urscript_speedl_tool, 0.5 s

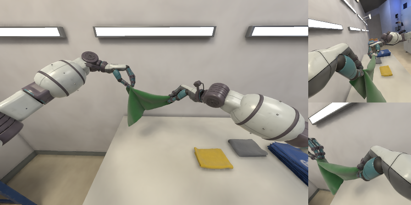R 96 295 553, -77 62 19, 10 -17 98, 0, tips 19 49 153, 31 62 155, 7 66 155. L -142 218 602, 52 84 -16, -83 45 -34, 0, tips 21 -45 153, 29 -64 155, 10 -64 157. Base. Head 0 30. Camera 1524, 0 50 87, 100 0 0

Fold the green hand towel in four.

speedl(in_tool([0.070, 0.033, -0.066, -0.21, -0.55, -0.13]), a=5) # right
rq_move(255) # right
set_thumb([0.000, 0.000, 0.000]) # right
set_index([0.000, 0.000, 0.000]) # right
set_middle([0.000, 0.000, 0.000]) # right
speedl(in_tool([-0.012, 0.042, 0.038, 0.12, 0.13, -0.14]), a=5) # left
rq_move(255) # left
set_thumb([0.000, 0.000, 0.000]) # left
set_index([0.000, 0.000, 0.000]) # left
set_middle([0.000, 0.000, 0.000]) # left
set_base([0.000, 0.000, 0.000])
set_head([0.00, 0.00])
